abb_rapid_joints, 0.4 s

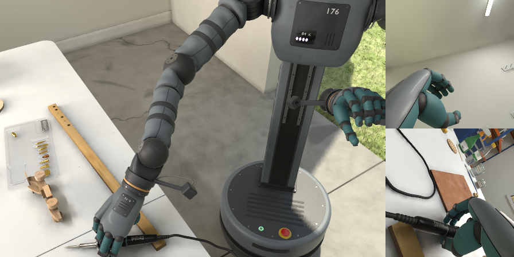R joints 62 33 -57 44 29 -48 26, 646 -370 17, 6 -29 -96, 98 -17 11, 25, tips 14 26 124, 24 66 125, 6 68 125, -10 41 66, -22 39 59. L joints 30 31 -75 127 96 86 -104, 436 81 254, 98 19 -9, -9 0 -100, 39, tips 15 -20 124, 21 -74 126, 4 -74 125, -12 -74 121, -28 -76 109. Torso joints 636. Camera 1064 -104 771, -73 -17 -67, -22 98 0
T_ROB_R: MoveAbsJ [61.6,32.9,-57.0,44.2,29.4,-48.1,25.8], vmax, fine, tool0;
T_ROB_R: g_MoveTo 25.5;
T_ROB_R: Set_thumb [14.1,26.2,124.1];
T_ROB_R: Set_index [23.8,65.5,125.2];
T_ROB_R: Set_middle [6.4,67.9,125.4];
T_ROB_R: Set_ring [-9.8,40.6,65.8];
T_ROB_R: Set_little [-21.6,39.5,59.2];
T_ROB_L: MoveAbsJ [30.4,31.2,-74.5,127.3,96.5,86.1,-103.5], vmax, fine, tool0;
T_ROB_L: g_MoveTo 38.9;
T_ROB_L: Set_thumb [14.8,-19.7,124.4];
T_ROB_L: Set_index [21.2,-73.5,125.9];
T_ROB_L: Set_middle [3.8,-73.8,125.0];
T_ROB_L: Set_ring [-12.1,-73.8,121.2];
T_ROB_L: Set_little [-27.9,-76.2,109.5];
Set_torso [635.8];

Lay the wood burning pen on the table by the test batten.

T_ROB_R: MoveAbsJ [61.4,32.8,-57.0,44.1,29.3,-47.9,25.9], vmax, fine, tool0;
T_ROB_R: g_MoveTo 38.8;
T_ROB_R: Set_thumb [16.1,16.5,124.2];
T_ROB_R: Set_index [23.8,70.1,125.2];
T_ROB_R: Set_middle [6.4,70.5,124.8];
T_ROB_R: Set_ring [-9.8,40.7,66.0];
T_ROB_R: Set_little [-21.1,39.7,58.8];
T_ROB_L: MoveAbsJ [30.4,31.1,-74.5,127.3,96.5,86.1,-103.6], vmax, fine, tool0;
T_ROB_L: Set_thumb [15.2,-19.5,124.4];
T_ROB_L: Set_middle [3.8,-73.8,124.9];
T_ROB_L: Set_ring [-12.0,-73.0,121.5];
T_ROB_L: Set_little [-27.9,-76.4,109.5];
